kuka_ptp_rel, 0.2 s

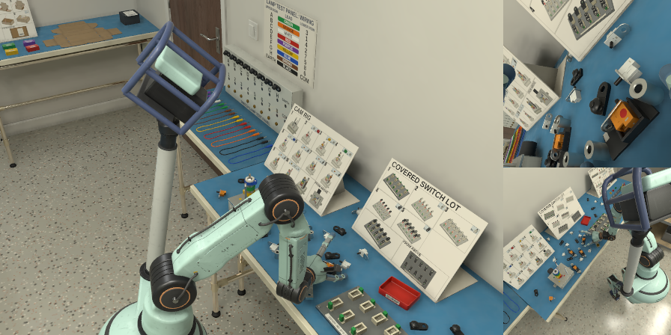R joints -8 35 133 136 73 0, 449 239 56, 60 76 -27, -17 -20 -96, 142, tips 0 -82 147, 71 41 147, -71 41 147. Torso joints 189. Base. Camera 88 -1042 1284, 7 83 -55, 100 -9 -1

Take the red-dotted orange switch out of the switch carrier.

PTP_REL {A1 0.71, A2 -1.94, A3 1.49, A4 -0.83, A5 -0.20, A6 0.44}
GRIP(141.8)
